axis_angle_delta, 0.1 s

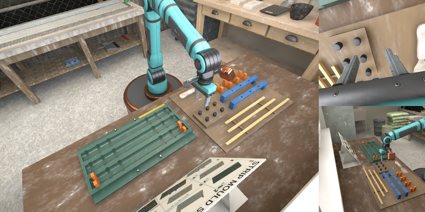R 609 -302 93, 0 0 -100, -93 38 0, 57. Base. Camera 822 -851 695, -45 50 -74, 80 59 -9

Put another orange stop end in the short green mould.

position: 0.8 8.0 -0.3; rotation: 0.29 -0.31 -0.91 0.9
base: 0.0 0.0 0.0
